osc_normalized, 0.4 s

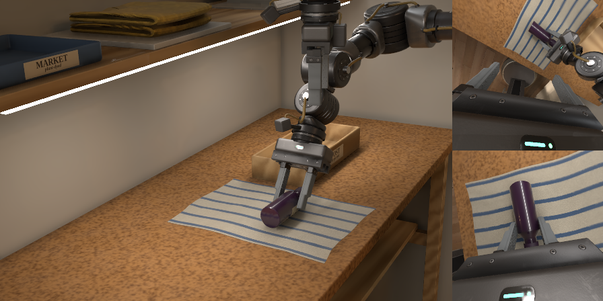R 586 -79 29, 19 54 -82, 94 -34 0, 43. L 523 -11 277, 0 0 -100, 0 -100 0, 110. Base. Camera 407 1097 560, 24 -91 -33, -97 -24 -4

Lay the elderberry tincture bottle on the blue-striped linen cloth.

[-0.001, 0.002, -0.028, 0.000, 0.000, 0.000, 0.40, 0.000, 0.000, 0.000, 0.000, 0.000, 0.000, -1.00, 0.000, 0.000, 0.000]
